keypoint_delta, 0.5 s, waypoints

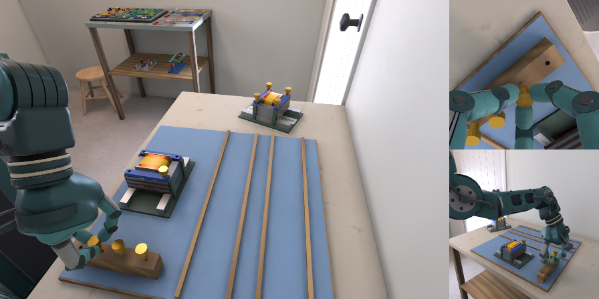R -218 370 226, -2 99 14, -15 -14 98, 12, tips 0 -14 151, 13 8 152, -11 7 151. Base. Camera 455, -2 64 77, 100 3 0

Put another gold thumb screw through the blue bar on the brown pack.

R501473501497499511501502488t500517491i479488486m521488486 B500500500
